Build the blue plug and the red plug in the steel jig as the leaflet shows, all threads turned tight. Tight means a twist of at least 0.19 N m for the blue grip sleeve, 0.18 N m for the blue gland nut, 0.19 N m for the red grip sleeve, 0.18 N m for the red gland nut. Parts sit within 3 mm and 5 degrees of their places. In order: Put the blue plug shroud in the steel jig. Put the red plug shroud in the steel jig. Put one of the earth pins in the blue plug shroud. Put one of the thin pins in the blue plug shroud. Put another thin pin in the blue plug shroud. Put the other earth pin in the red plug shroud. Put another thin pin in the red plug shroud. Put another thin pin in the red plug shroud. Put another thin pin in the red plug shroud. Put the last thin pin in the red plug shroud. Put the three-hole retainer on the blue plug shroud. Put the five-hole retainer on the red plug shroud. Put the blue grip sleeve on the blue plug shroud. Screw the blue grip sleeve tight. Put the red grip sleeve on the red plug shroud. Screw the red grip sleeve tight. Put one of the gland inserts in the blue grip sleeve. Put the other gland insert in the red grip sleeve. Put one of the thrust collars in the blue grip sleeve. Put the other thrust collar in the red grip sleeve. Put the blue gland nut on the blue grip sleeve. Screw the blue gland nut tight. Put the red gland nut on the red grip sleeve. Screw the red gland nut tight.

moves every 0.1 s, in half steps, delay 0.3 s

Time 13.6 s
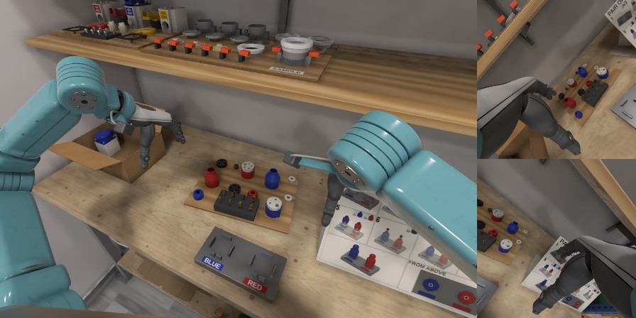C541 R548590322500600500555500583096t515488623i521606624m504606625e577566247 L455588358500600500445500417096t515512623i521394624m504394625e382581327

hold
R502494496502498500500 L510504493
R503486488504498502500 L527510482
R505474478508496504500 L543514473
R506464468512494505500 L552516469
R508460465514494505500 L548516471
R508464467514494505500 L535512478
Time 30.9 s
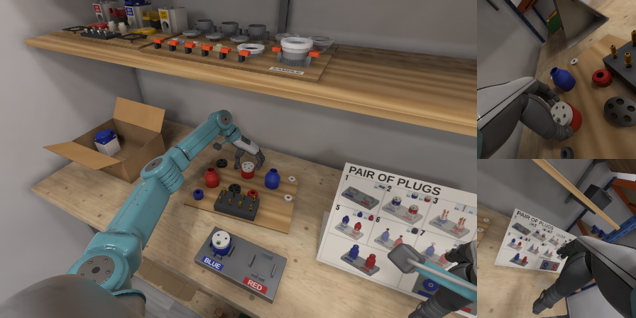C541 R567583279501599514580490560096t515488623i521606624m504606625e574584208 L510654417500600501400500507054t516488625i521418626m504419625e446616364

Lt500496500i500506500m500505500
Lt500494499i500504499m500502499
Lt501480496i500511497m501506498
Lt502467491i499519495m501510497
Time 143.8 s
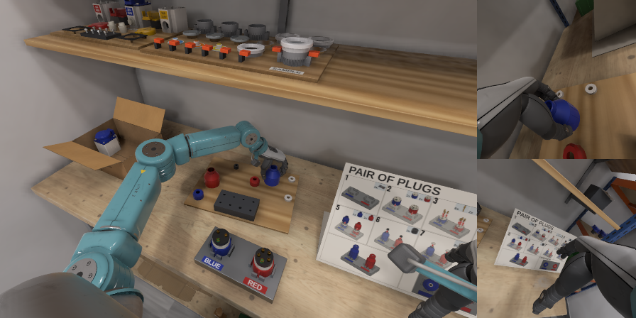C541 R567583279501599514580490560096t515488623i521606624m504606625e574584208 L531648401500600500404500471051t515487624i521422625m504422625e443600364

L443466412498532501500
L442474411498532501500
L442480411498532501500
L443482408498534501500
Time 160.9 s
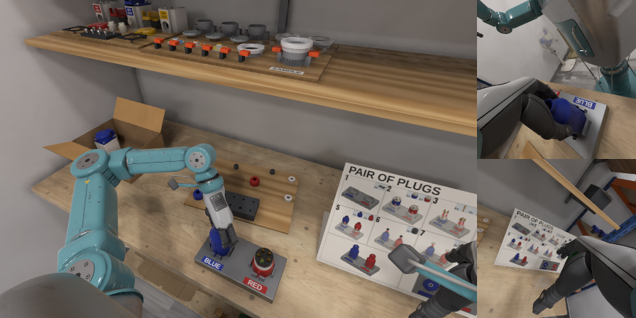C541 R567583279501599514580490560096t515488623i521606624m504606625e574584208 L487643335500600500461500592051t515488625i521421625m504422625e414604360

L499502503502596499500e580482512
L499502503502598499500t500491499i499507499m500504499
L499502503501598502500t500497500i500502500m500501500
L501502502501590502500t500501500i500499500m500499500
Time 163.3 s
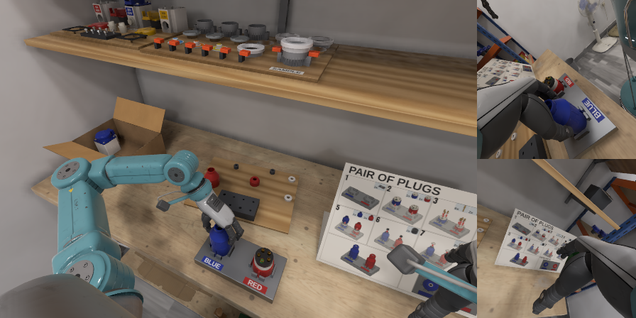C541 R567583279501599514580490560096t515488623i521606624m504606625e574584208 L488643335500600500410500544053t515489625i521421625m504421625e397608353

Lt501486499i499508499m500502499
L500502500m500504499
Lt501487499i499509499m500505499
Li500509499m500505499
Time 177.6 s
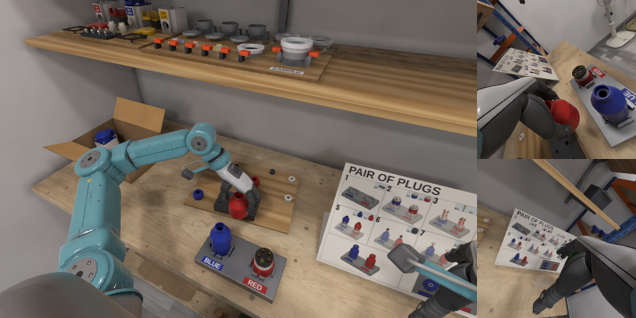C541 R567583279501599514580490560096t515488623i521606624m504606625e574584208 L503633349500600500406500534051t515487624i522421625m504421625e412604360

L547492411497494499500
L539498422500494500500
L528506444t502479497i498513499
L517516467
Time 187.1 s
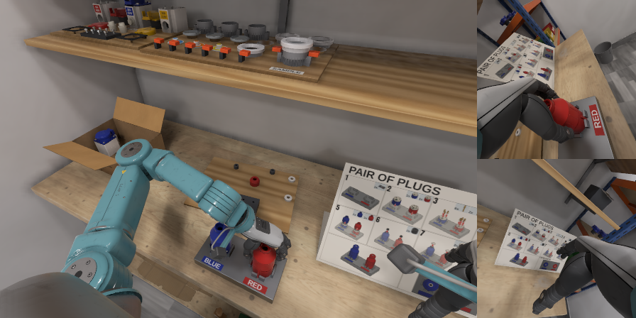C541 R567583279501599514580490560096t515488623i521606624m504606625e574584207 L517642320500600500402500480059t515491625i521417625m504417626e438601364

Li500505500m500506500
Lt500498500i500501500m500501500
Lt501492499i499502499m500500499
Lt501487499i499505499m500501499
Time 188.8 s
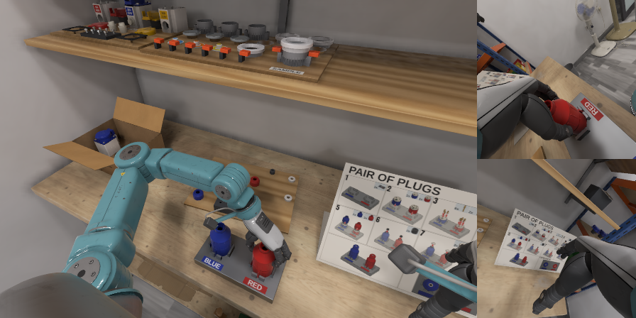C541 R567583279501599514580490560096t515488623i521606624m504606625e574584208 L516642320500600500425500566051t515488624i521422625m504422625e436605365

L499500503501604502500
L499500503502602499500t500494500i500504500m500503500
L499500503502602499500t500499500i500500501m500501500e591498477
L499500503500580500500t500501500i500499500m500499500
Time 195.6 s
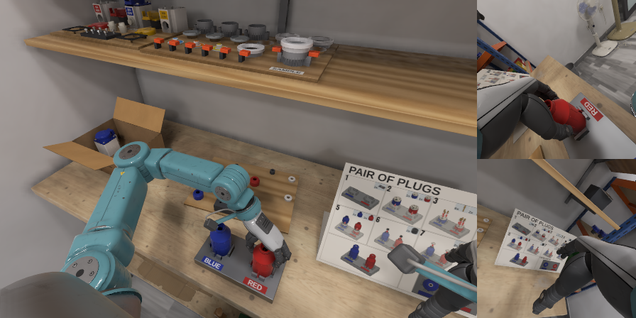C541 R567583279501599515580490560096t515488623i521606624m504606625e574584207 L516643320500600500424500565051t516488624i521421625m504421626e435604364

L499502503502604499500e589502489
L499500503502602499500t499493499i500504499m500503499
L499500503502602499500t501499500i500501500m500501500
L501500502500584500500t501501500i500499500m500499500
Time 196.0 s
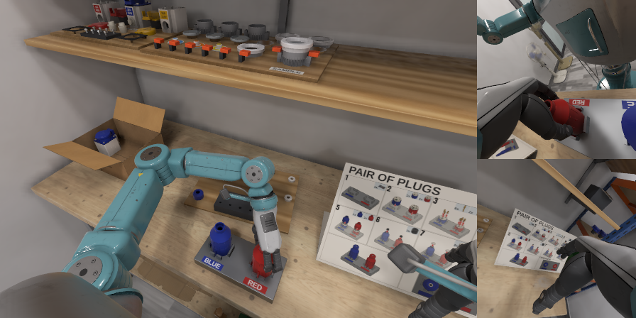C541 R567583279501599514580490560096t515488623i521606624m504606625e574584207 L516643321500600499488501599051t515488624i521421625m504421626e452606363

L500500500501544502500t501501500i500498500m500498500
L498500501503494501500t500502500i500498500m500498500e495492503
L498500501502444499500t500503500i500497500m500497500e454492516
L499500498502412499500t500504500i500495500m500494500
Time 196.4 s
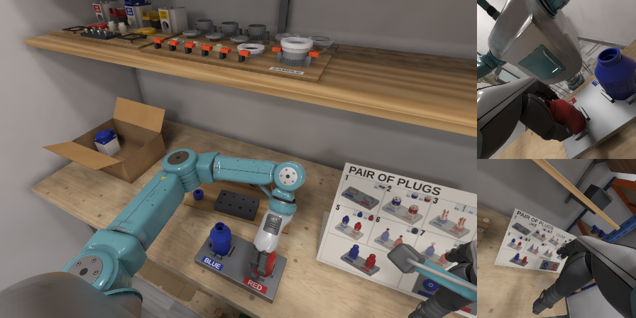C541 R567583279501599514580490560096t515488623i521606624m504606625e574584207 L516643321500600499550501587054t516489624i521420625m504420626e466607359

L499500498500400500500t500502500m500495500
L501500497500398500500e407494515
L502500499499398498500
L502500499499398498500
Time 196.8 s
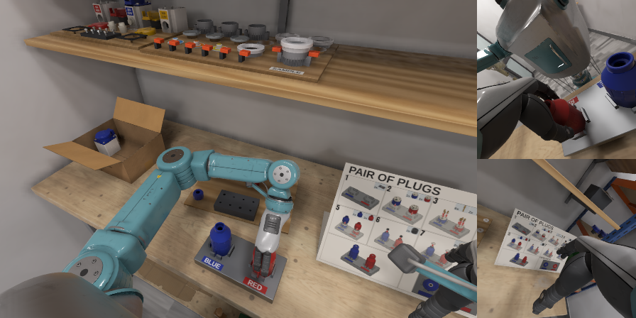C541 R567583279501599514580490560096t515488623i521606624m504606625e574584208 L516643321500600501509499600062t516493624i521416625m504415626e453606363

L501500497497398499500
L502500499497398499500
L502500499500400500500e462482496
L502500499500402500500
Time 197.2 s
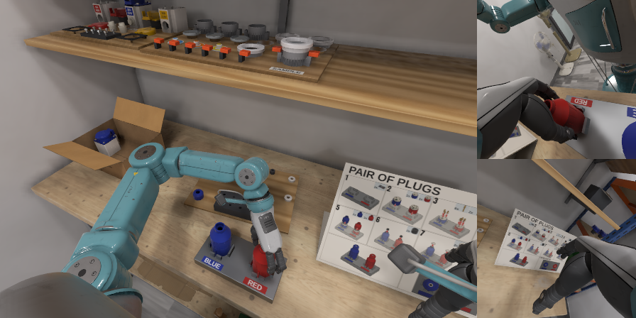C541 R567583279501599514580490560096t515488623i521606624m504606625e574584207 L516644321500600501440499580064t516493624i521414625m504414626e436604365

L504498498499402498500
L503500501499402498500t499495500i500504500m501504500
L504500503500400500500i500505500m501505500
L504498503499410498500t500495500i500505500m500505500e578474495
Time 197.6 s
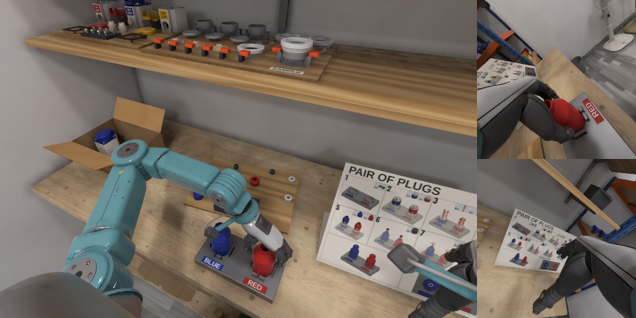C541 R567583279501599514580490560096t515488623i521606624m504606625e574584207 L516644320500600501402500520064t516493624i521414625m504414626e432601364

L503498501499446498500t500496500i500505500m500505500
L500500500500480500500t500501500i500505500m500505500
L501500502i499500500m500506500
Lt501498500i500501500m500501500
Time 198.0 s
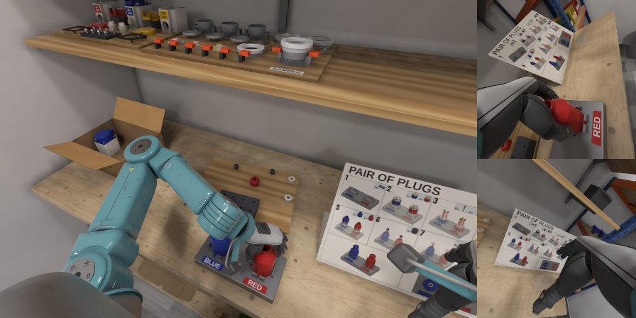C541 R567583279501599514580490560096t515488623i521606624m504606625e574584208 L517643320500600500410500457055t515489624i521419625m504419626e444597364

Lt501492500i500503500
Lt501486499i500507499m500502499
L499500498500516500500t502476497i499514498m500507498
L499500498500538500500t503464491i499523495m500512496
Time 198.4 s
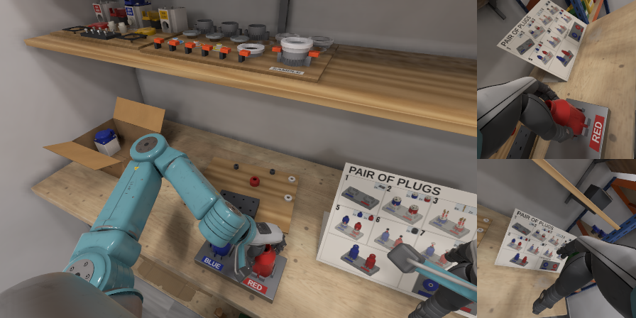C541 R567583279501599514580490560096t515488623i521606624m504606625e574584208 L517643321500600500411500454054t515490624i521421625m504422626e445597364

L500500500500552500500t503461489i499525494m500513496
L500500500500554500500t503460488i500527493m501515496
L499500498500554500500i500528493
L499500498500556500500
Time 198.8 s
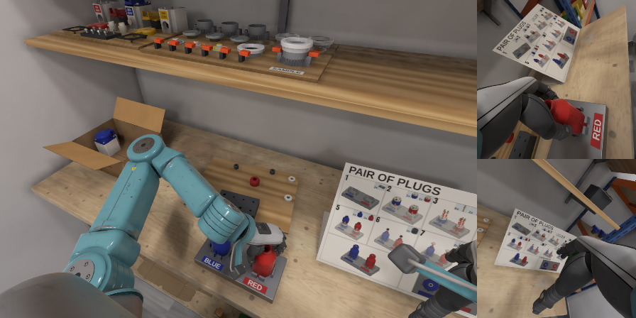C541 R567583279501599514580490560096t515488623i521606624m504606625e574584208 L517643320500600500405500470050t515487624i521421625m504422625e439599364

L500500500500556500500
L498500501498554501500e479500499
L497500499500554500500
L499500498500556500500
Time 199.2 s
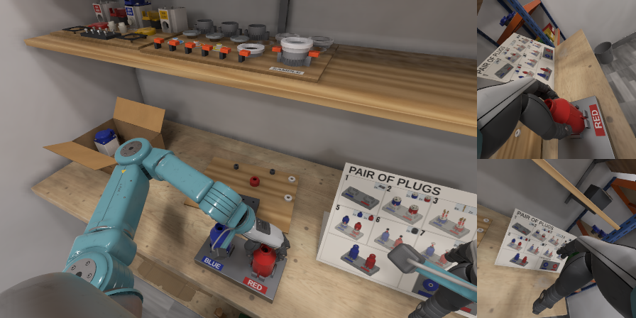C541 R567583279501599514580490560096t515488623i521606624m504606625e574584208 L517643320500600500400500509049t515487624i522422625m504422625e432602364

L499500498500556500500
L497500499500556500500
L497500499500546500500t499460488
L497500499500532500500
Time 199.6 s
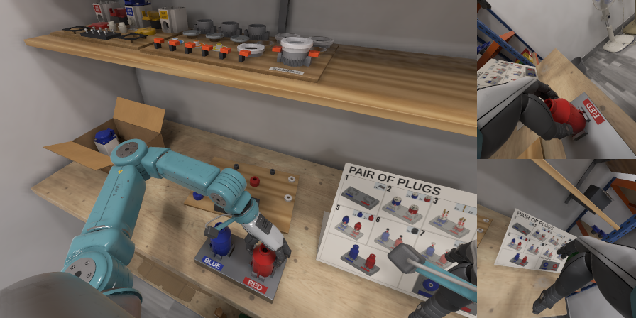C541 R567583279501599514580490560096t515488623i521606624m504606625e574584207 L517643320500600500411500546049t517487624i522422625m504423625e432602364

L497500499500524500500
L500500500500494500500
Lt496461489
hold
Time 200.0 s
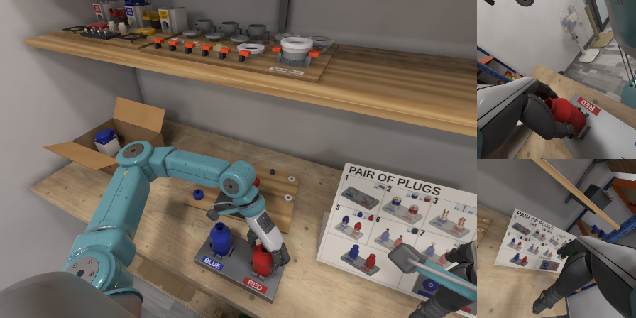C541 R567583279501599514580490560096t515488623i521606624m504606625e574584207 L517644320500600499428501569049t519486624i521421625m504423625e435603364

hold
hold
Lt497473495i499518497m501509498
Lt499494500i500504500m500502500
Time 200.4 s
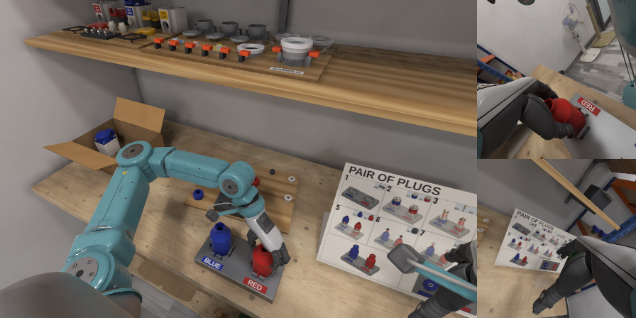C541 R567583279501599514580490560096t515488623i521606624m504606625e574584207 L517644320500600499424500565049t517487625i522422625m504423625e434603364

Lt500501500i500499500m500499500
Lt500501500i500499500m500499500
Lt500501500i500498500m500498500
L499498498t500502500i500498500m500498500
L499482498t499506499i500494500m500493500
L500464500t499506500i500492500m500491500
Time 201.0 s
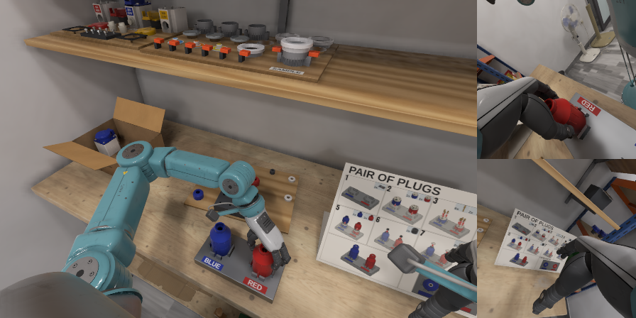C541 R567583279501599514580490560096t515488623i521606624m504606625e574584207 L517643320500600499424500566054t517490625i521419626m504421626e434603364

L500444500t498503500i500496500m500494500
L500436504m500498500
L505454529t499499500
L510484555t499499500
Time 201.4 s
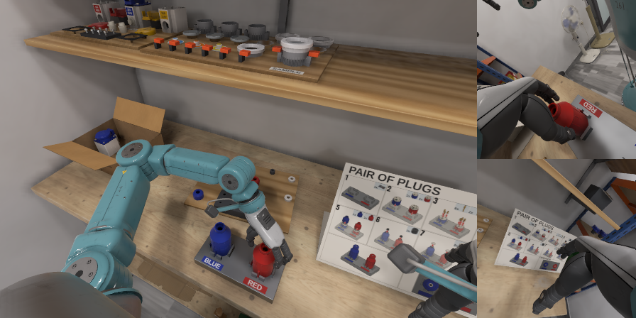C541 R567583279501599514580490560096t515488623i521606624m504606625e574584207 L516637320500600499425500566068t516495624i521412626m504412626e435601364

L508514556
L506532539t500499500
L503534519503500501500
L501524506e496502500
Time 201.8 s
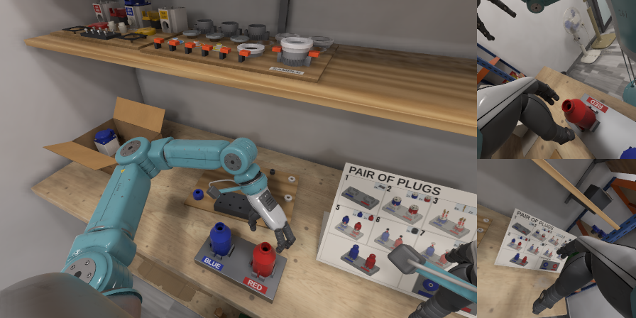C541 R567583279501599514580490560096t515488623i521606624m504606625e574584207 L518632329500600499425501566066t515494624i521413626m504412626e435601364

L500512500e496498500
Le500500500
hold
hold
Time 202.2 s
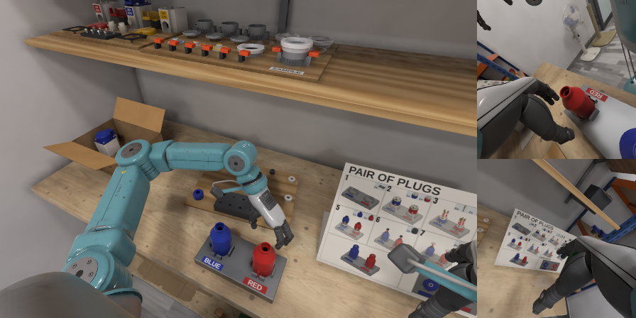C541 R567583279501599514580490560096t515488623i521606624m504606625e574584207 L518637331500600500425500566066t515494624i521413626m504412626e434602364

hold
Li499499500m500501500
Lt500504500i498495500m500513496
Lt500511500i496488500m501534479
Lt500516499i495486499m502539461
Lt500514499i496488498m502527460
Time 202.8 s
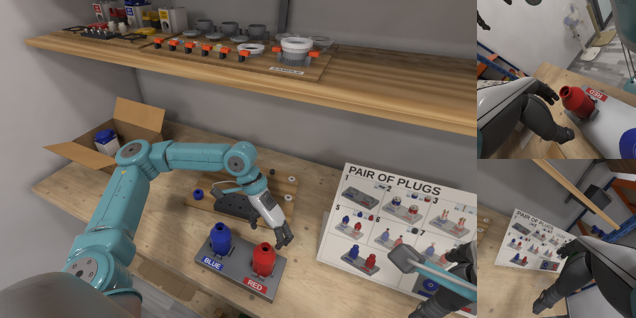C541 R567583279501599514580490560096t515488623i521606624m504606625e574584207 L518637331500600500425500566066t515494624i520411626m504416625e434602364

hold
hold
Lm500501494
Lm500500495
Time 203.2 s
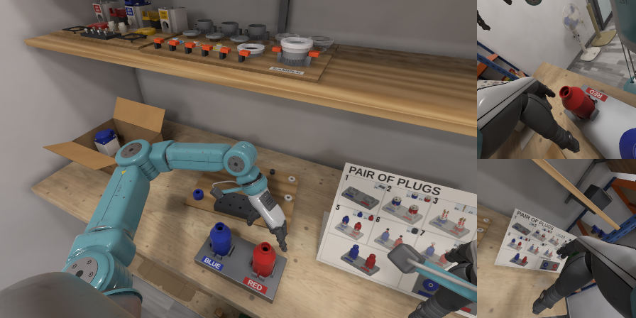C541 R567583279501599514580490560096t515488623i521606624m504606625e574584207 L518637331500600500425500566071t515511623i515395624m506456581e434602364

L503496510500498500500t500491501i500505501
L506486526500492500500t500485501i500511501
L509482549500484500500t500486499i500513501
L512488577500474500500t500489494i500509498
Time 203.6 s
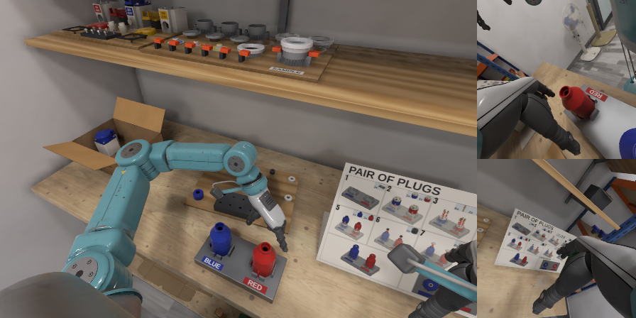C541 R567583279501599514580490560096t515488623i521606624m504606625e574584207 L519637332500600500424500565068t515510624i515397625m506457575e434602364

L515498593500468500500t500489487i500509490
L517506601500464500500t501489484i501512482e493496499
L516510599500462500500t501491488i501510485
L515510597502460499500t501489494i501510492
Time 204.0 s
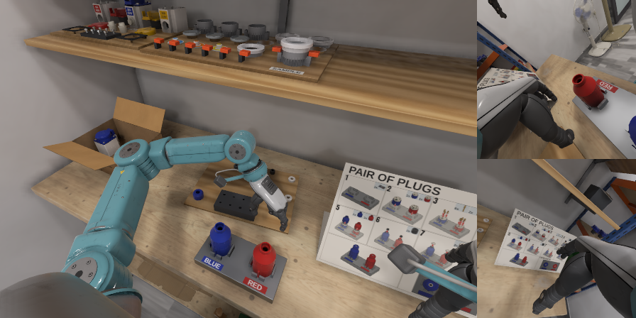C541 R567583279501599514580490560096t515488623i521606624m504606625e574584207 L521635346500600500415500552041t515491618i515413623m506457574e433602364

L515514593502460499500t499499500i499500501
L516514590502462499500t500491498i501508497m500500498
L515512589502462499500t500498499i500504499m501500500
L515512589502462499500t501498499i501504499
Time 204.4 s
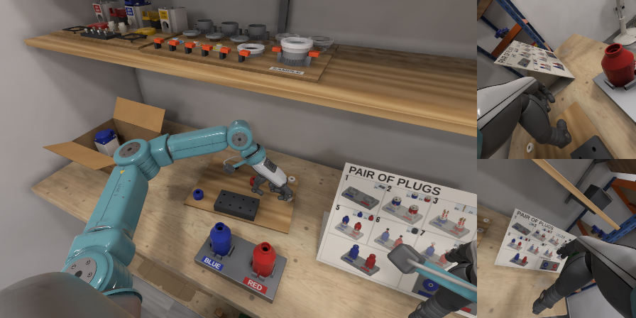C541 R567583279501599514580490560096t515488623i521606624m504606625e574584207 L525637367500600499403500526023t516480607i516425609m506457574e433602364

L515512589502462499500t501500500m500500501
L515514589500462500500t500497499i501506498m500500499
L515516589500460500500t501490497i502512495m500500497
L516520590502460499500t500501501i499499501m500500501e539494498
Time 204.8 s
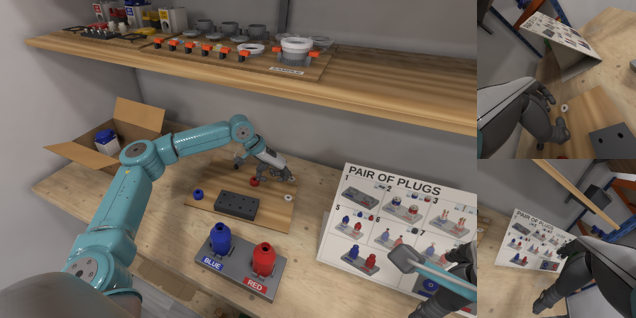C541 R567583279501599514580490560096t515488623i521606624m504606625e574584207 L528639386500600500400500498018t517477606i517430608m507457574e438602364

L517526592503462501500m500500501
L517532597502462499500
L516546586502464499500t500502500i500497500
L512554570502470499500
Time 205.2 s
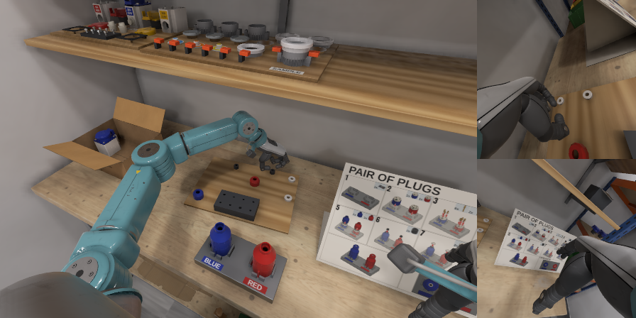C541 R566583279501599514580490560096t515488623i521606624m504606625e574584207 L532643405500600499404500470014t517474606i517433607m506457574e447602364

L509552545503478501500
L504542522503486501500
L504528507502492499500
hold
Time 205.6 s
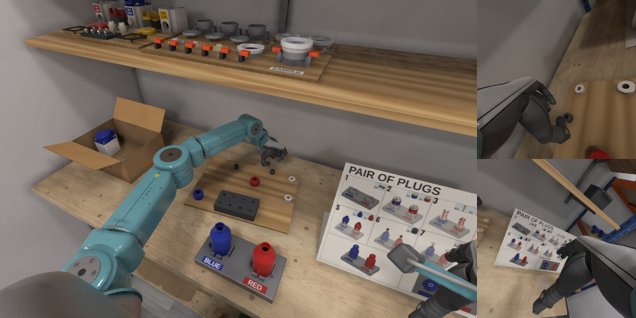C541 R567583279501599514580490560096t515488623i521606624m504606625e574584207 L534654419500600499413500450018t517476606i517430607m506457574e459606362

hold
L500500500
hold
hold
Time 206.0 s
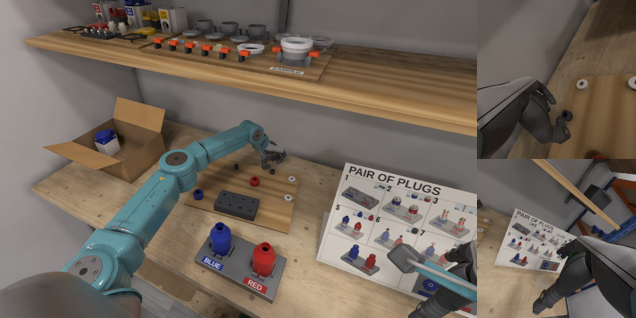C541 R567583279501599514580490560096t515488623i521606624m504606625e574584207 L535657420500600500415500447018t517476606i517430607m506457574e460608361

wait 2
L498508501
L498516501
L498528501
L501536502t500497500i500502500
L500532500t500495500i500505500
L502522499
